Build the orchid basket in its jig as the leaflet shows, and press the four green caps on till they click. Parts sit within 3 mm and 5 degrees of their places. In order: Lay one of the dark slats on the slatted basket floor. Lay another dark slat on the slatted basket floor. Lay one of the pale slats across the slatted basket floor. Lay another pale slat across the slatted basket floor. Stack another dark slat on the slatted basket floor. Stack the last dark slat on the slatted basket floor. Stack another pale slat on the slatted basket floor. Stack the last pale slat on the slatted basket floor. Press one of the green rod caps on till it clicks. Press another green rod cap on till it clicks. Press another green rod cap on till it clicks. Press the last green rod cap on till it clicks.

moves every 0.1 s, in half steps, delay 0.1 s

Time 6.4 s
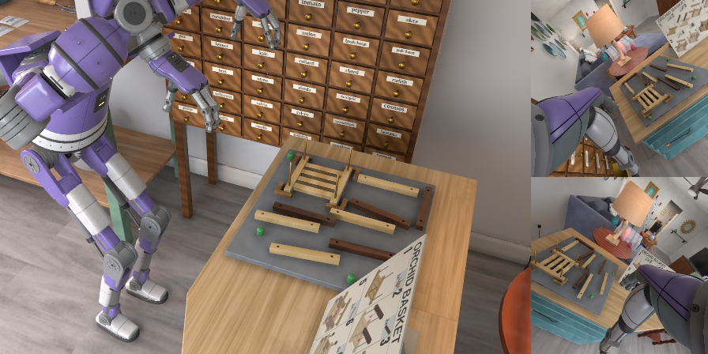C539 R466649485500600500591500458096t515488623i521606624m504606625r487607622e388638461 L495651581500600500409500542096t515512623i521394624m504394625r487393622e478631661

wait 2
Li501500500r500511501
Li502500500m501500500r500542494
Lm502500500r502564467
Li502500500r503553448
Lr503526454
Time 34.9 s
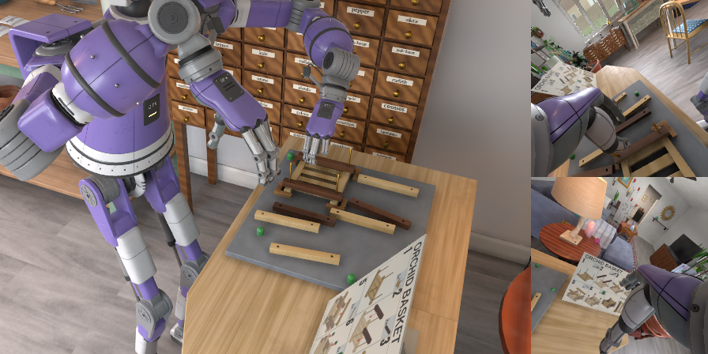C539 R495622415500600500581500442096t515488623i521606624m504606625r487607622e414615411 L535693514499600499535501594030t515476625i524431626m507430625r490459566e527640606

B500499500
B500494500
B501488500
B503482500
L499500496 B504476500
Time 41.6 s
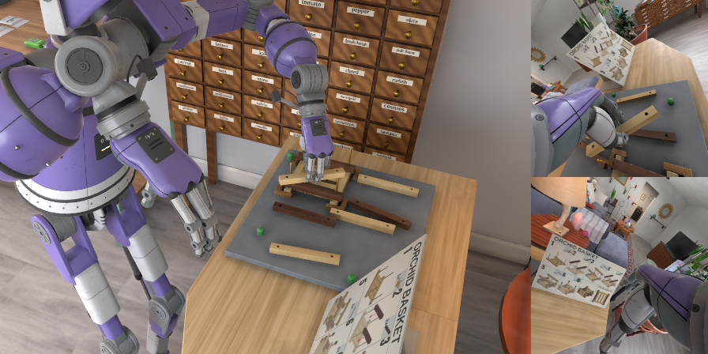C539 R476622379500600500581500442096t515488623i521606624m504606625r487607622e395615376 L533696501500600500470500595013t515468624i524440626m507439625r490459558e495630588

L556494547500440500500r500499499
L553496546500440500500
L553498544502440500500
L553496546502440500500
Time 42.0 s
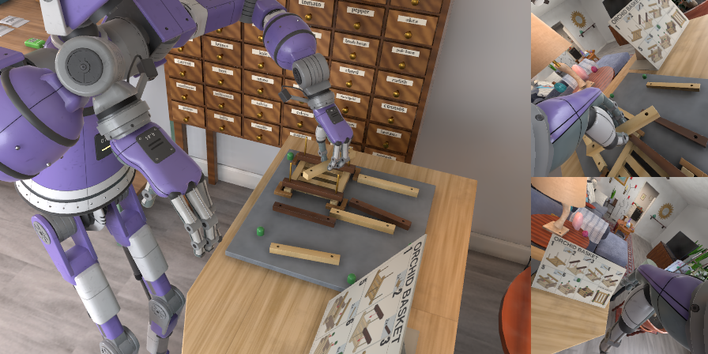C539 R476622379500600500581500442096t515488623i521606624m504606625r487607622e395615376 L547695512500600500427500569013t515468624i524440626m507439626r490458556e492627591

L548496541500446500500
L538498531500458498500
L523498520500474498500
L510498508500488500500
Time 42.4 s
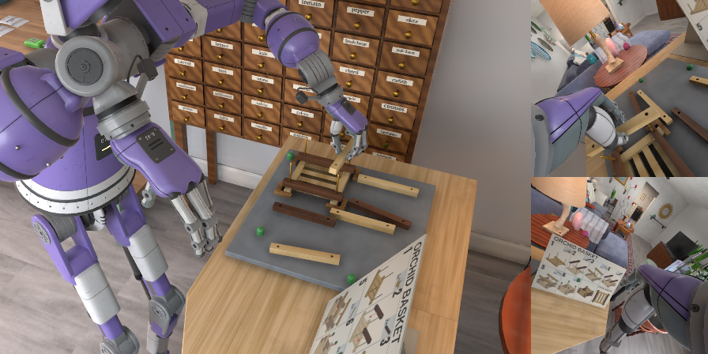C539 R476622379500600500581500442096t515488623i521606624m504606625r487607622e395615376 L556694520500600500408500539013t515468624i524440626m507439626r490458556e492627590

L502500502
L500502498502500500500
hold
L498500500
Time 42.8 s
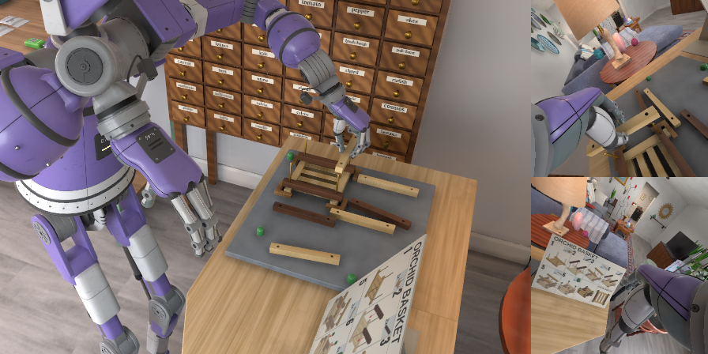C539 R476622379500600500581500442096t515488623i521606624m504606625r487607622e395615376 L557694520500600500407500536013t515468624i524440626m507439626r490458556e493628590

hold
hold
hold
hold
L497510503499496496500
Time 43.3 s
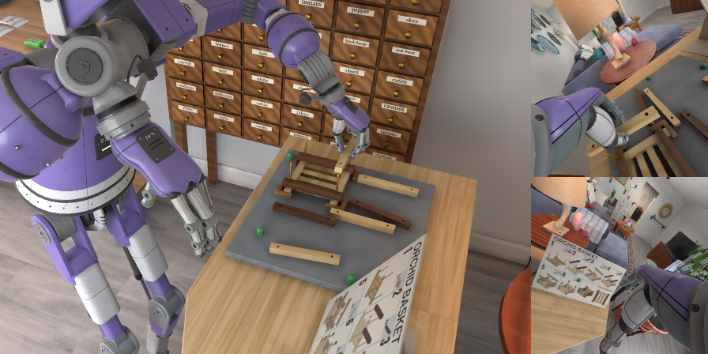C539 R476622379500600500581500442096t515488623i521606624m504606625r487607622e395615376 L557694520500600500407500536013t515468624i524440626m507439626r490458556e493628590

L493518506499492494500t503484495r500499500
L495518503
L498516500
L500516500
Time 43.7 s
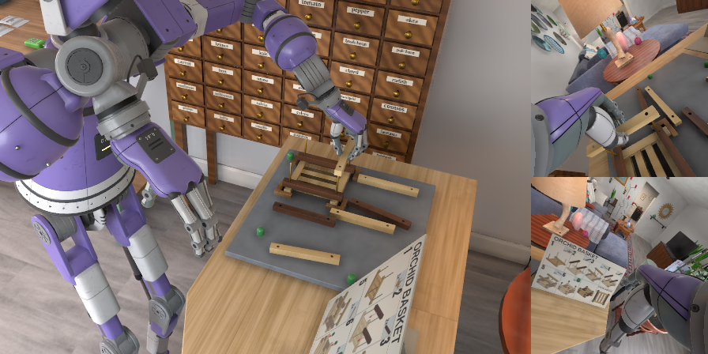C539 R476622379500600500581500442096t515488623i521606624m504606625r487607622e395615376 L556697521503600500406503533013t516468625i524440626m507439625r490457556e492628590

L500516500
L500518500
L500522500
L500536500
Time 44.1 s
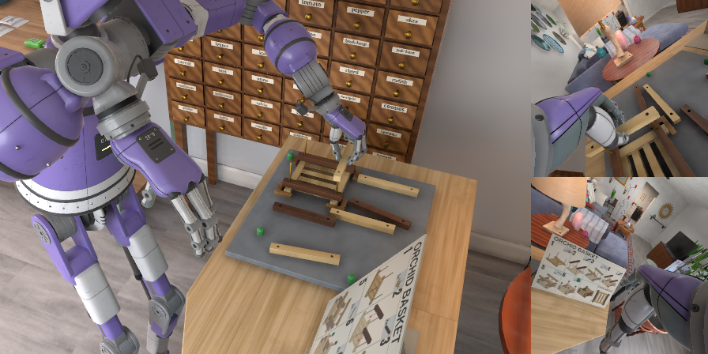C539 R476622379500600500581500442096t515488623i521606624m504606625r487607622e395615376 L556701521503600500406503533013t516468625i524440626m507439625r490457556e493629590

L500552500
L500556500
L500550500
L500530500
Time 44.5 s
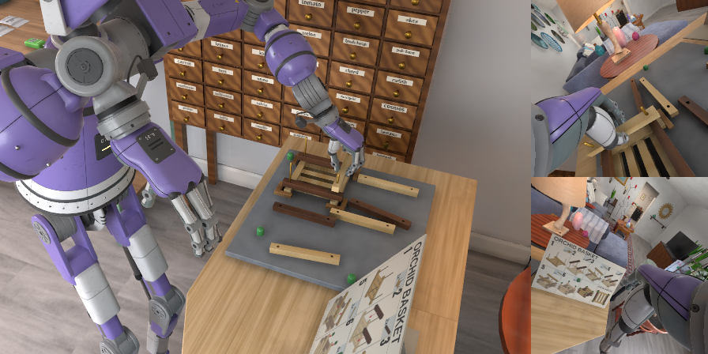C539 R476622379500600500581500442096t515488623i521606624m504606625r487607622e395615376 L556712521503600500406502533013t516468625i524440626m507439626r490457556e495634587

hold
hold
hold
Lt502488496i499506498m499506497
Lt501496499i500502499m500502499
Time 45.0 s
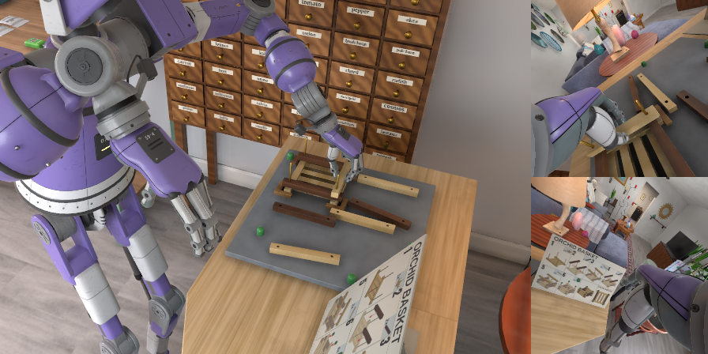C539 R476622379500600500581500442096t515488623i521606624m504606625r487607622e395615376 L556714521503600500406503533015t516469625i525439626m507438626r490457556e495634587

L500500502t500501500i500499500m500499500
L500498502t500501500i500499500m500499500
L500496500t500502500i500498500m500498500
L500492500t500502500i500498500m500498500
L500480500t500505500i500494500m500495500r500501501
L499466496500502500500t500505500i499493500m500494500r500501505
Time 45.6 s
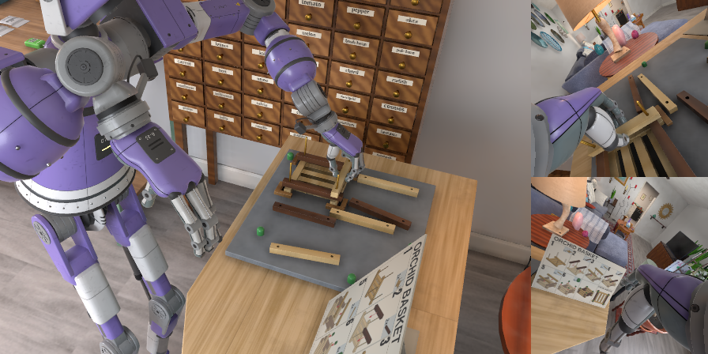C539 R476622379500600500581500442096t515488623i521606624m504606625r487607622e395615376 L556712521503600500406503533020t515471625i524436626m507436626r490457556e495633588

L492446481500512500500i499495500r500503507
L484434463500526500500r500502507
L470442439500544500500r500501505
L461466418500556502500r500500503
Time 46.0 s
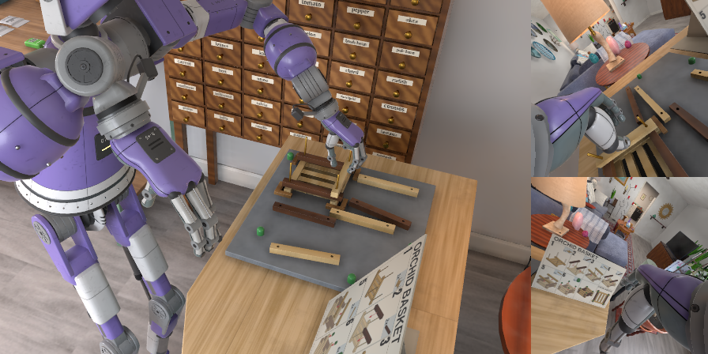C539 R476622379500600500581500442096t515488623i521606624m504606625r487607622e395615376 L553701515503600500411503546029t515475625i523431626m507431626r490460563e494630589

L457498409500562502500r500500502e526522472
L457520407500564502500
L457528407500564500500
L455532408500566502500
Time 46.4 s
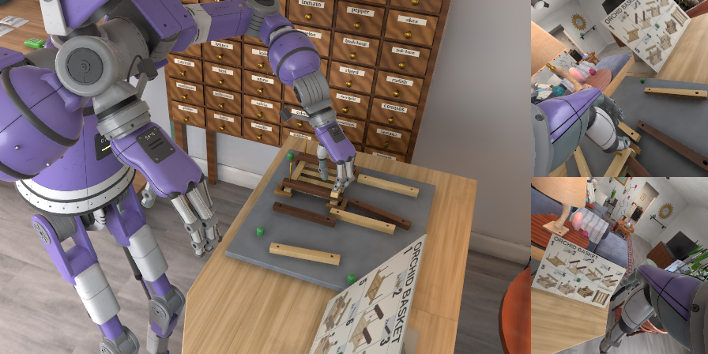C539 R476622379500600500581500442096t515488623i521606624m504606625r487607622e395615376 L542702493501600499446501584029t515475625i523431626m507431626r490460566e501637581

L457530407500566502500
L457530407500564500500
L457530409500564500500
L458530413502562500500e532536415
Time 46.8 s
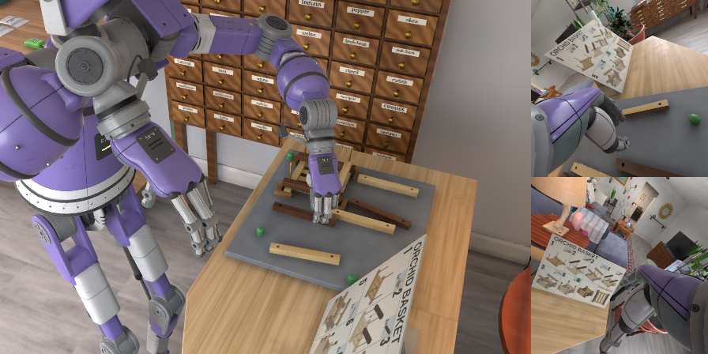C539 R476622379500600500581500442096t515488623i521606624m504606625r487607622e395615376 L534708476500600499486501599029t515475625i523431626m507431626r490460566e507644570

L466524428500552500500e524526423
L474516446500538500500
L485508470500520500500
L494506491500506500500
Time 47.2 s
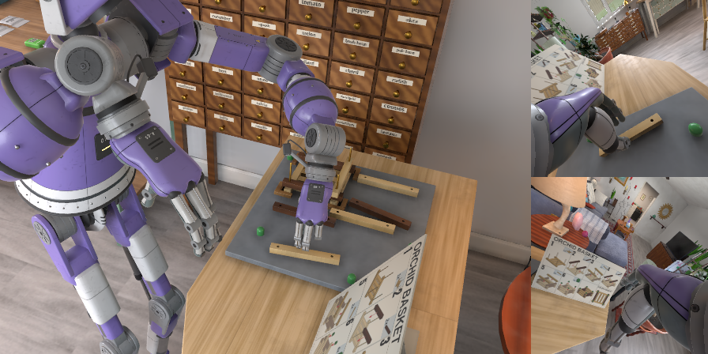C539 R476622379500600500581500442096t515488623i521606624m504606625r487607622e395615376 L527713461500600500521500598029t515475625i523431626m507431626r490460566e512651552

L500500500
hold
hold
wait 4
L502520502
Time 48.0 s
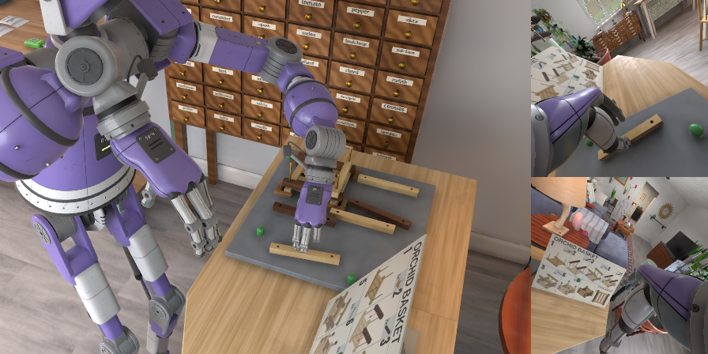C539 R476622379500600500581500442096t515488623i521606624m504606625r487607622e395615376 L527713461500600500521500598029t515475625i523431626m507431626r490460566e512651552

L502536502
L500538500
L500532500
L500524500
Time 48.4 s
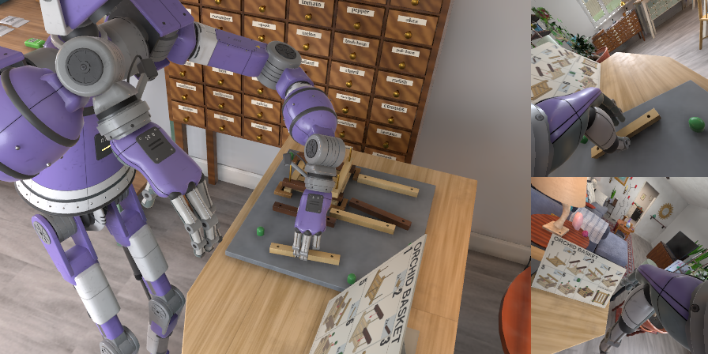C539 R476622379500600500581500442096t515488623i521606624m504606625r487607622e395615376 L528719461500600500521500598029t515475625i523431626m507431626r490460566e512654551

L500516500
hold
hold
hold
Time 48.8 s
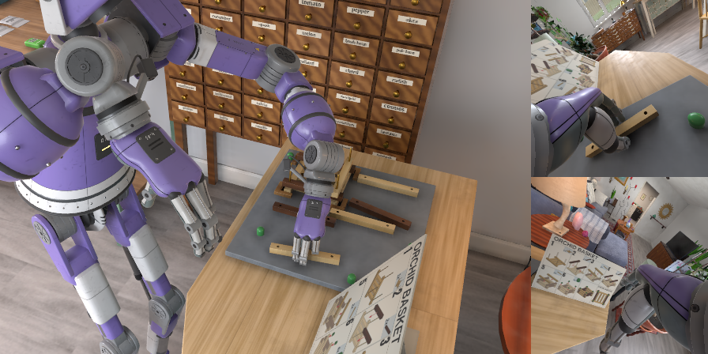C539 R476622379500600500581500442096t515488623i521606624m504606625r487607622e395615376 L527722461500600500521500598029t515475625i523431626m507431626r490460566e511655551

Lt500494500i500507500m500506500
hold
Li500507500m500506500
Lt500495500i500507500m500506500
Lt500495500i500507500m500506500
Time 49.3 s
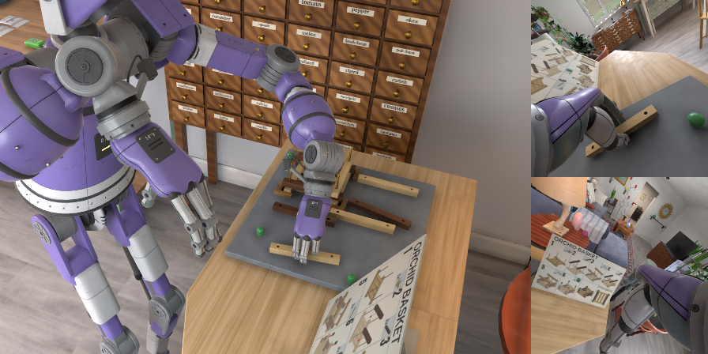C539 R476622379500600500581500442096t515488623i521606624m504606625r487607622e395615376 L527722461500600500521500598016t515470625i524438626m507438626r490460566e511655551

Lt500500499i500502499m500506499
Lt500495498i500504498m499502498
Lt501488497i499506498m499503498r500500498
Lt501482495i499508498m499505498r500500497
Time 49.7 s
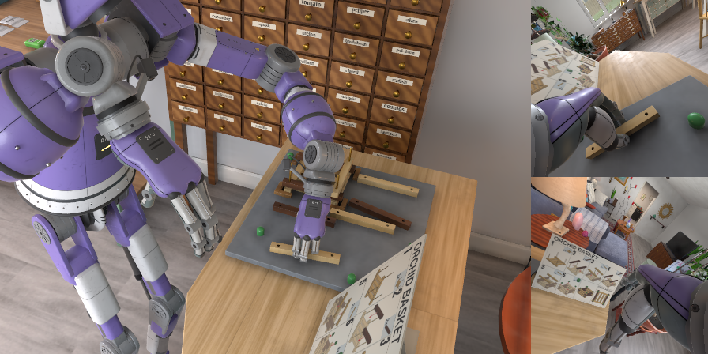C539 R476622379500600500581500442096t515488623i521606624m504606625r487607622e395615376 L527722461500600500521500598014t515470624i524441626m506440625r490460566e511655551

Lt502482494i498509497m500507497
L501488504500498500500t502483495m500508497r500500497
L500466510500494500500i498510496r500500497
L501454533500482500500i498510497
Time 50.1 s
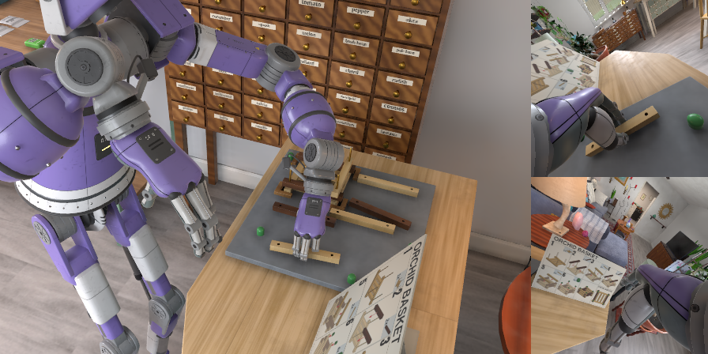C539 R476622379500600500581500442096t515488623i521606624m504606625r487607622e395615376 L527719462500600500519500598013t515468624i524441626m507440626r490460562e511654553

L502454565500462500500r500500497
L501462588500450500500
L499464598500444500500
L499464598500444500500r500499498
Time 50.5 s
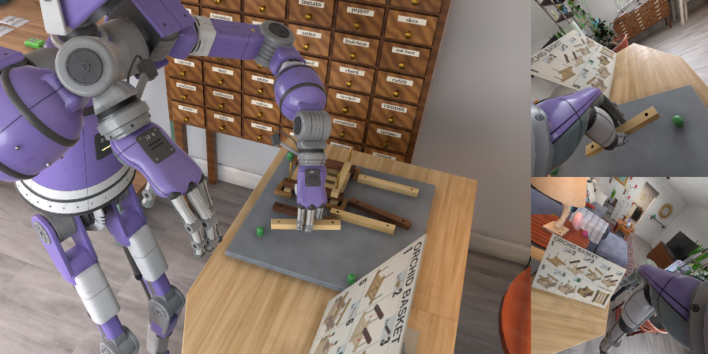C539 R476622379500600500581500442096t515488623i521606624m504606625r487607622e395615376 L528710480500600500485500599013t515469625i524441626m507440626r490460559e505644572

L501464596500444500500
L501468596500444502500
L499468598500442502500r500499499
L501466598500442502500
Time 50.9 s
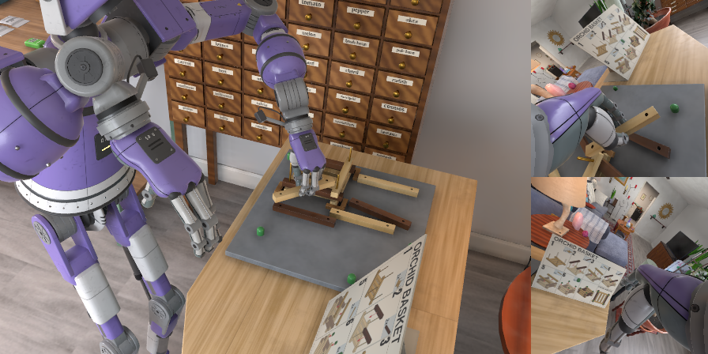C539 R476622379500600500581500442096t515488623i521606624m504606625r487607622e395615376 L528703501501600500446500584013t515469625i524441626m507440626r490458557e494630589

L501466598500442502500
L501472596500444502500r500499499e438442543
L500478594500444500500
L500482584500450500500
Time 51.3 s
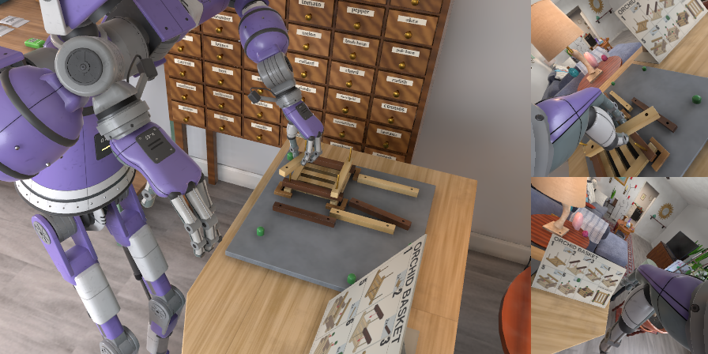C539 R476622379500600500581500442096t515488623i521606624m504606625r487607622e395615376 L528696522500600500415500553013t515469625i524441626m507440626r490457556e480617599

L500488566500462500500
L501494543500476500500
L500498516502490502500
hold
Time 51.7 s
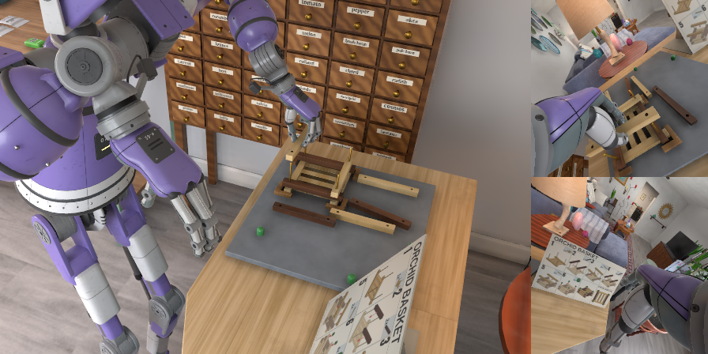C539 R476622379500600500581500442096t515488623i521606624m504606625r487607622e395615376 L528694532500600499407500536013t515469625i524441626m507440626r490457556e474612601

hold
hold
hold
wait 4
L498510502497496497500
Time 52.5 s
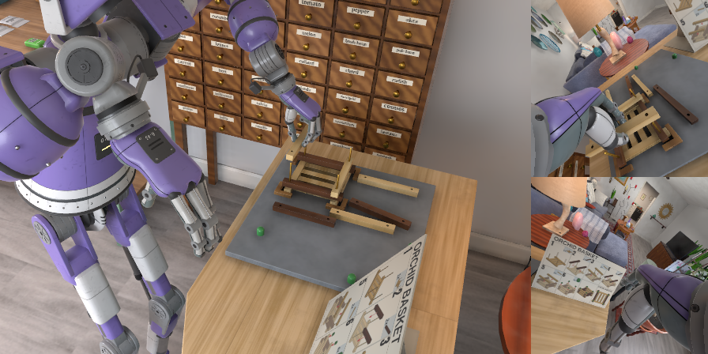C539 R476622379500600500581500442096t515488623i521606624m504606625r487607622e395615376 L528694532500600500407500536013t515469625i524441626m507440626r490457556e474612601

L495518503494492493500
L496518501
L498516500
L500516500500500498500
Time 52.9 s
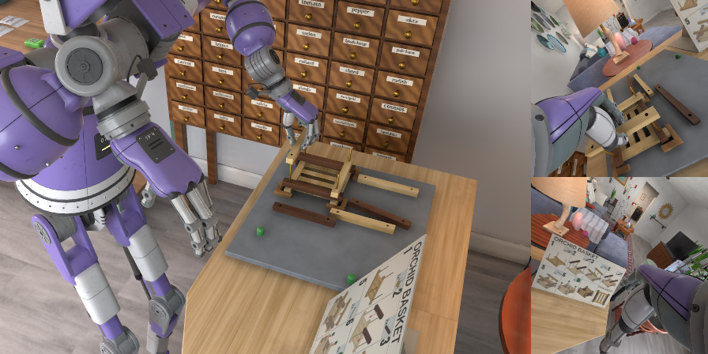C539 R476622379500600500581500442096t515488623i521606624m504606625r487607622e395615376 L527698532503600498406503533013t515469625i524441626m507440626r490457556e474614601

L500518500
L500516500
L500520500t503483495
L500536500
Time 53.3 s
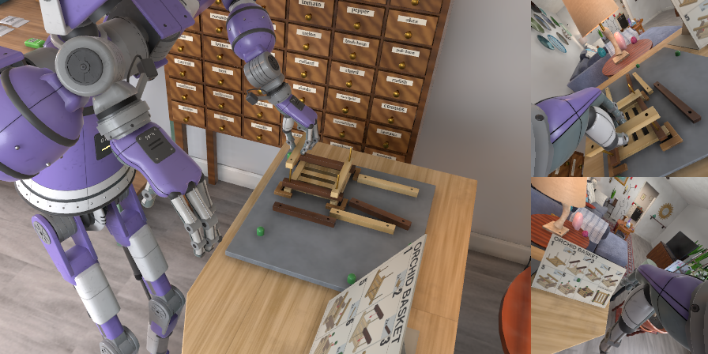C539 R476622379500600500581500442096t515488623i521606624m504606625r487607622e395615376 L527702532504600498406504533013t515469625i524441626m507440626r490457556e476616600

L500552500
L500558500
L500552500
L500530500
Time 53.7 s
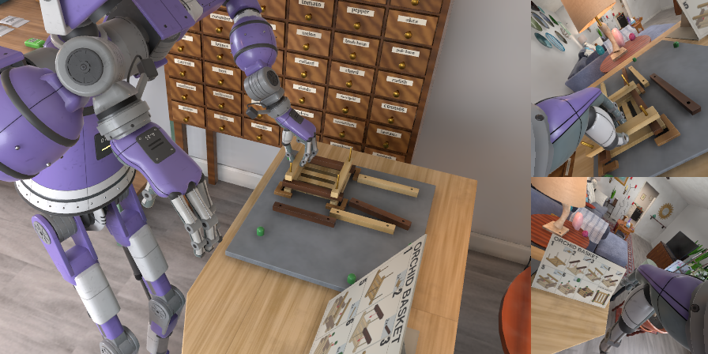C539 R476622379500600500581500442096t515488623i521606624m504606625r487607622e395615376 L527712532504600498406504533013t515469625i524441626m507440626r490457556e480620599

L500508500
hold
hold
Lt502488496i499508497m499506497
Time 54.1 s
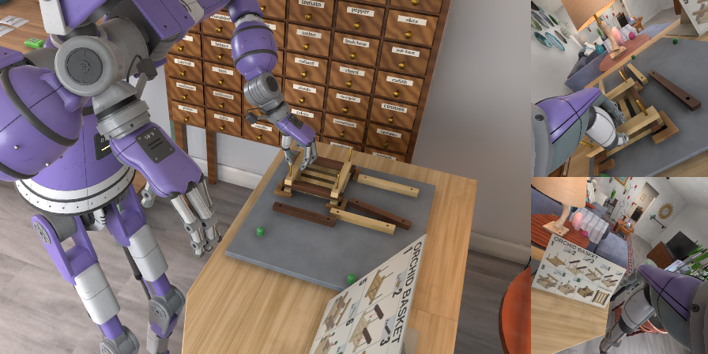C539 R476622379500600500581500442096t515488623i521606624m504606625r487607622e395615376 L527714532504600498406504533013t515468625i524441626m507440626r490457556e482622598

L500500500t501496499i500503499m500502499
Lt500501500i500499500m500499500
L500498500t500501500i499498500m500498500
L500496500t500502500i499498500m500498500
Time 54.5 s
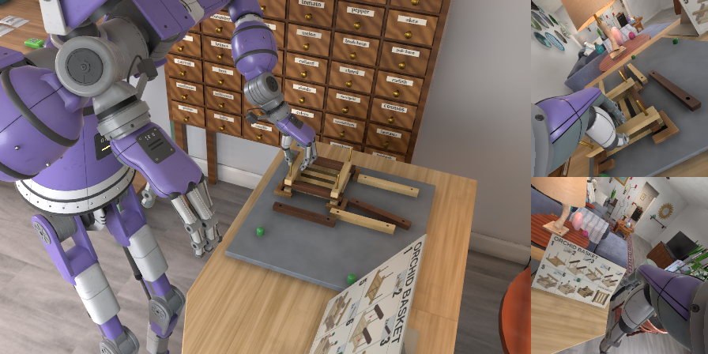C539 R476622379500600500581500442096t515488623i521606624m504606625r487607622e395615376 L527714532504600498406504533016t515470625i524439626m507439626r490457556e482621598

L500492500t500502500i500498500m500498500
L500482500t500505500i500494500m500495500r500501502
L503470497500498500500t500505500i500492500m500493500r500501505
L523462485500484500500t500503500r500501505
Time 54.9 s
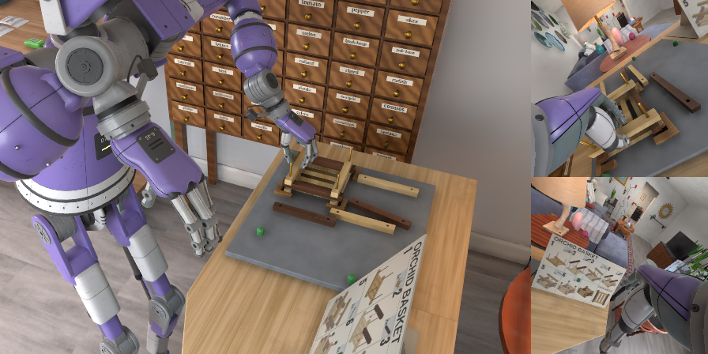C539 R476622379500600500581500442096t515488623i521606624m504606625r487607622e395615376 L527710532504600498405504532025t515475625i524434626m507434626r490458558e480620599

L544462470500468502500r500501505
L562466456500454502500i500499500r500501505
L572470447500446502500i500500499r500501505
L580470443500442502500
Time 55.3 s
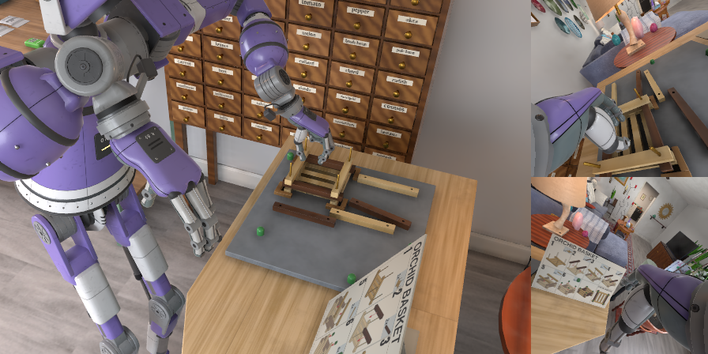C539 R476622379500600500581500442096t515488623i521606624m504606625r487607622e395615376 L540703523503600499400503501029t515476625i523431626m507431626r490459564e491628591

L578472444500442502500
L578478444500442500500e577544403
L579486441500442500500
L580510443502442500500
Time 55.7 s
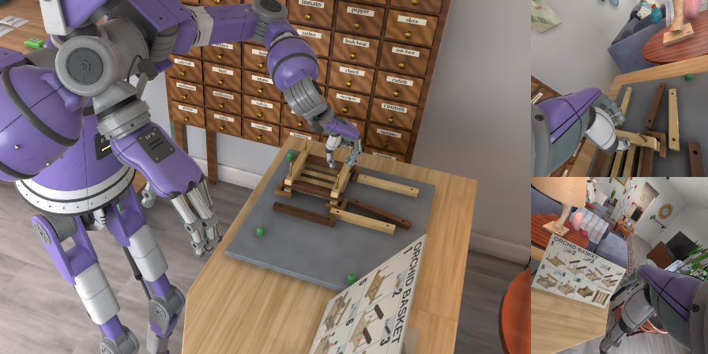C539 R476622379500600500581500442096t515488623i521606624m504606625r487607622e395615376 L554698513502600499407501464029t515476625i523431625m507431626r490459566e503636578

L578538444502442502500
L576554444500442500500
L573556449500446500500
L560550458502456498500
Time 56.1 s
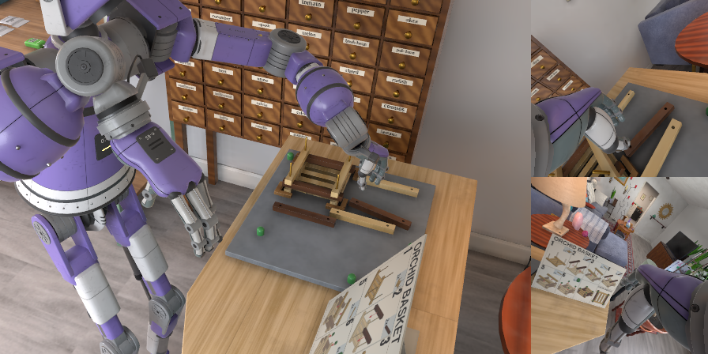C539 R476622379500600500581500442096t515488623i521606624m504606625r487607622e395615376 L573708500499600499434499425029t515476625i523431625m507431626r490459566e516647544

L543536470502468498500
L523522485502482498500
hold
hold
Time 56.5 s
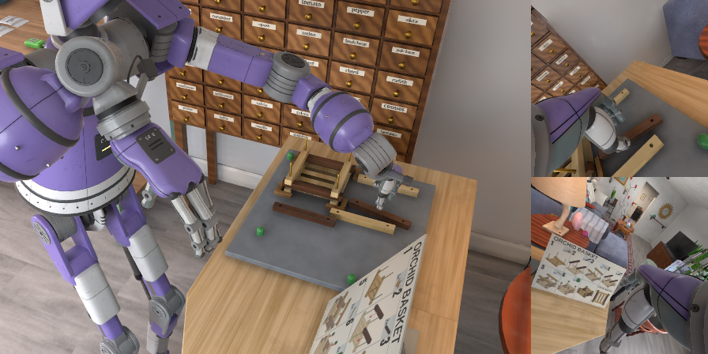C539 R476622379500600500581500442096t515488623i521606624m504606625r487607622e395615376 L578713495499600500446499416029t515476625i523431625m507431626r490459566e516650530

L502502502500500498500
hold
hold
hold
hold
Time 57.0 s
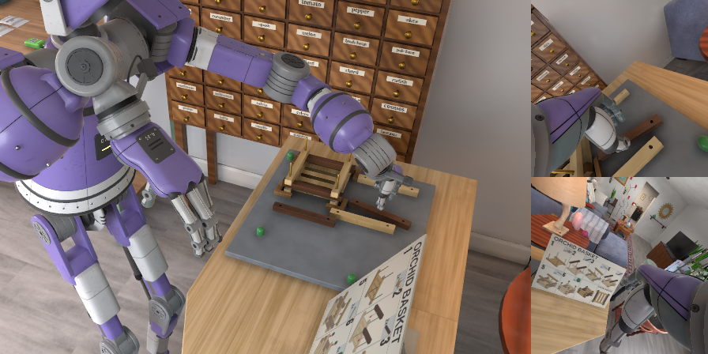C539 R476622379500600500581500442096t515488623i521606624m504606625r487607622e395615376 L579713496500600500446500416029t515476625i523431625m507431626r490459566e516650530

L500500502
hold
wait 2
L500518500
L500536500e497508488
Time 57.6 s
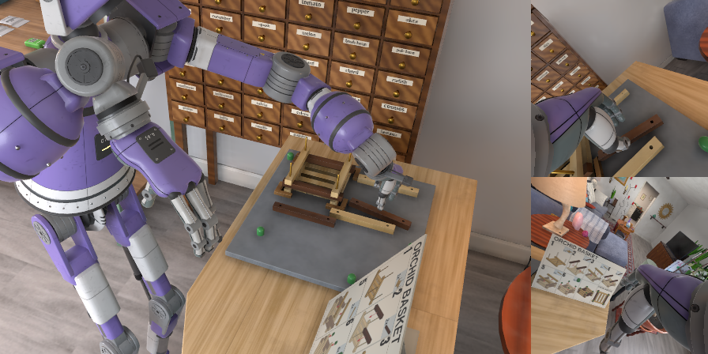C539 R476622379500600500581500442096t515488623i521606624m504606625r487607622e395615376 L579713496500600500446500416029t515476625i523431625m507431626r490459566e516651530

L500538500
L502528500
L500522500
L500516500
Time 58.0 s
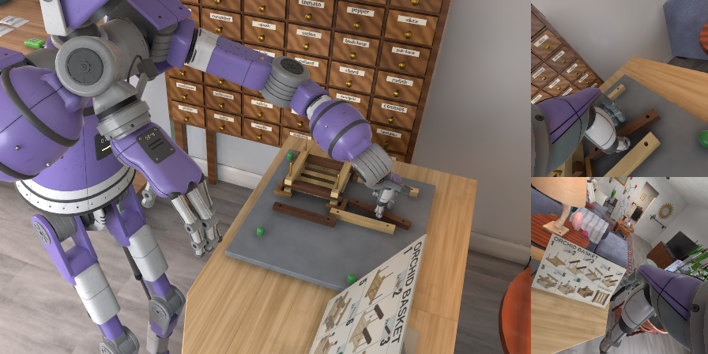C539 R476622379500600500581500442096t515488623i521606624m504606625r487607622e395615376 L579721496500600500446500416029t515476625i523431625m507431626r490459566e515653527

hold
L500504500
hold
hold
Lt500496499i500502500m500504499
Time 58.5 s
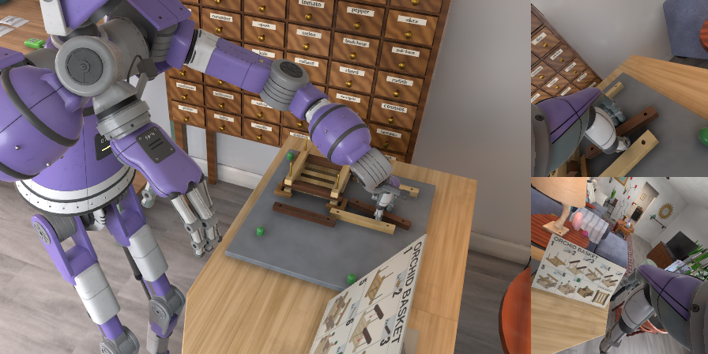C539 R476622379500600500581500442096t515488623i521606624m504606625r487607622e395615376 L579722496500600500446500416029t515476625i523431625m507431626r490459566e515653527

Lt500494499i500504500m500506499
Lt500494500i500504500m500506500
Li500504500m500505500
Lt500497500i500504500m500505500
